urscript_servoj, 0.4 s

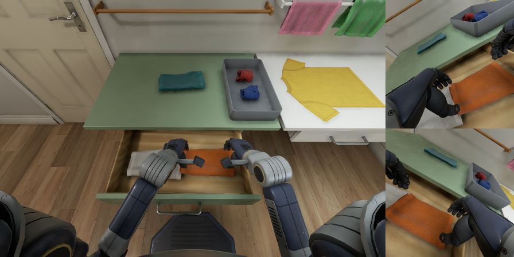R joints -27 -19 17 129 6 -69 17, 366 -140 809, 7 20 -98, 100 0 7, 56, tips 15 11 124, 21 83 125, 4 83 125, -12 83 121, -27 85 109. L joints -15 -9 -19 122 -15 -74 36, 368 30 805, 6 -21 -98, -100 0 -6, 57, tips 15 -11 125, 21 -83 125, 4 -83 125, -13 -83 122, -27 -85 109. Torso joints 530. Base. Head 0 55. Camera 99 -1 1381, 57 0 -82, 0 -100 0
servoj([-0.4738, -0.3305, 0.3030, 2.2581, 0.1133, -1.1999, 0.2882]) # right
rq_move(105) # right
set_thumb([0.015, 0.011, 0.124]) # right
set_index([0.021, 0.083, 0.125]) # right
set_middle([0.004, 0.083, 0.125]) # right
set_ring([-0.012, 0.083, 0.121]) # right
set_little([-0.027, 0.085, 0.109]) # right
servoj([-0.2655, -0.1513, -0.3324, 2.1300, -0.2697, -1.2865, 0.6213]) # left
rq_move(104) # left
set_thumb([0.015, -0.011, 0.125]) # left
set_index([0.021, -0.083, 0.125]) # left
set_middle([0.004, -0.083, 0.125]) # left
set_ring([-0.013, -0.083, 0.122]) # left
set_little([-0.027, -0.085, 0.109]) # left
set_torso([0.530])
set_base([0.000, 0.000, 0.0000])
set_head([-0.0005, 0.9608])

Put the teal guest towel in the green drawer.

servoj([-0.4729, -0.3477, 0.2991, 2.2713, 0.1129, -1.1912, 0.2931]) # right
rq_move(104) # right
set_index([0.021, 0.082, 0.125]) # right
set_little([-0.028, 0.085, 0.109]) # right
servoj([-0.2713, -0.1580, -0.3393, 2.1401, -0.2825, -1.2889, 0.6298]) # left
rq_move(103) # left
set_index([0.021, -0.082, 0.125]) # left
set_base([0.025, 0.005, -0.0025])
